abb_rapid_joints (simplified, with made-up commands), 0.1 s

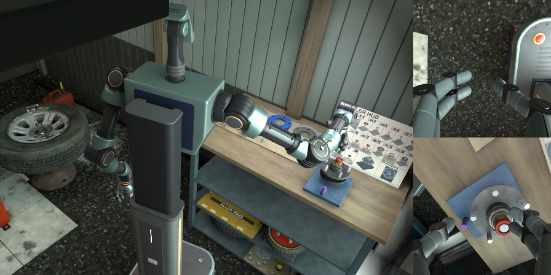R joints 17 61 77 58 -101 31, 445 -608 1036, -1 0 -100, 73 -68 0, 74, tips 0 -46 146, 12 44 147, -12 45 147. L joints -32 8 72 0 -41 89, 104 330 594, -2 12 -99, -8 -99 -12, 30, tips 0 24 145, 12 -23 147, -12 -23 147. Torso joints 821. Base. Camera -902 -478 2028, 74 27 -62, 38 -92 6
T_ROB_R: MoveAbsJ [17.0,61.0,76.8,58.2,-100.5,31.1], v10, fine, tool0;
T_ROB_R: g_MoveTo 74.0;
T_ROB_R: Set_thumb [0.0,-46.5,145.7];
T_ROB_R: Set_index [11.5,44.1,146.6];
T_ROB_R: Set_middle [-11.5,45.2,147.0];
T_ROB_L: MoveAbsJ [-32.1,8.3,72.2,0.2,-41.3,89.5], v10, fine, tool0;
T_ROB_L: g_MoveTo 29.5;
T_ROB_L: Set_thumb [0.0,24.0,145.4];
T_ROB_L: Set_index [11.5,-22.7,146.7];
T_ROB_L: Set_middle [-11.5,-22.7,146.7];
Set_torso [821.0];
Set_base [0.0,0.0,0.0];

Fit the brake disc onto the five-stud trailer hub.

T_ROB_R: MoveAbsJ [15.5,61.6,79.1,59.5,-100.2,15.4], v100, fine, tool0;
T_ROB_R: g_MoveTo 75.9;
T_ROB_R: Set_thumb [0.0,-47.3,145.7];
T_ROB_R: Set_index [11.5,46.0,146.6];
T_ROB_R: Set_middle [-11.5,46.2,147.0];
T_ROB_L: g_MoveTo 29.7;
T_ROB_L: Set_thumb [0.0,24.3,145.5];
T_ROB_L: Set_index [11.5,-23.0,146.8];
T_ROB_L: Set_middle [-11.5,-23.0,146.8];
